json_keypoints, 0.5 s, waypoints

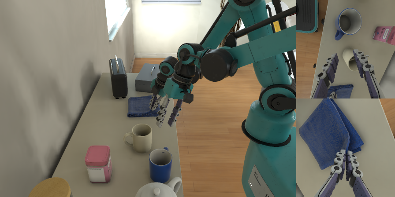R 426 -480 58, 22 -24 -94, -63 70 -33, 2. L 416 -202 183, 28 6 -96, 90 34 28, 40. Camera 540 405 677, -8 -84 -54, -99 10 -1
{"right": {"points": [399.0, -451.2, 171.0, 432.9, -487.7, 61.2, 418.9, -472.2, 54.0]}, "left": {"points": [381.9, -209.2, 297.8, 442.4, -191.9, 191.3, 388.6, -212.5, 174.3]}}

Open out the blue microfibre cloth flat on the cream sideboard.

{"right": {"points": [474.4, -587.4, 222.2, 481.6, -573.3, 102.8, 471.6, -556.0, 106.0]}, "left": {"points": [369.0, -306.5, 253.7, 431.0, -295.6, 148.0, 380.9, -307.6, 131.3]}}
